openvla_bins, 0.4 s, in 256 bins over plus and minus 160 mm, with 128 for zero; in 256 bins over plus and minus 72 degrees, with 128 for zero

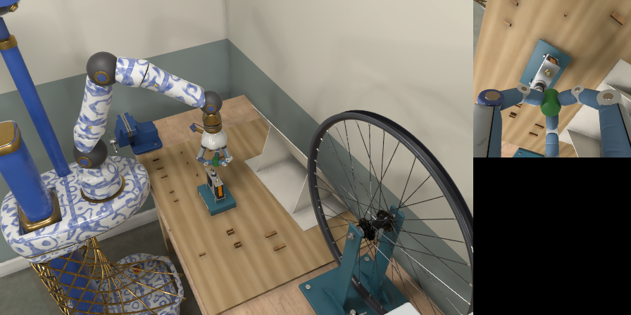R -71 17 1441, 4 75 66, 91 -31 29, 21, tips 0 -20 131, 15 8 132, -15 9 131. Base. Camera 1140, -4 -75 -66

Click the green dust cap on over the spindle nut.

126 136 110 128 128 128 10 128 128 128 128 128 128 128 128 128 128 128 128
